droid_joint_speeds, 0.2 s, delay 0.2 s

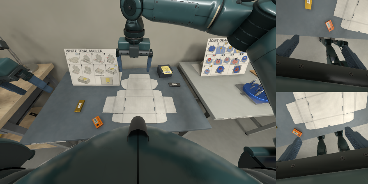R joints 106 11 -92 84 106 -92 73, 454 15 353, 0 2 -100, 0 -100 -2, 110. L joints 29 106 -18 122 113 -82 24, 330 383 345, 11 -15 -98, -3 -99 15, 110. Torso joints 478. Base. Head 0 50. Camera 106 -1 602, 64 0 -77, 0 -100 0

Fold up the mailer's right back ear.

[-0.06, 0.16, -0.13, 0.00, -0.03, 0.15, -0.19, 0.00, 0.36, -1.03, -0.01, 0.08, -0.61, -0.76, 0.43, 0.00, -0.006, 0.000, 0.000, 0.00, 0.00, 0.00]
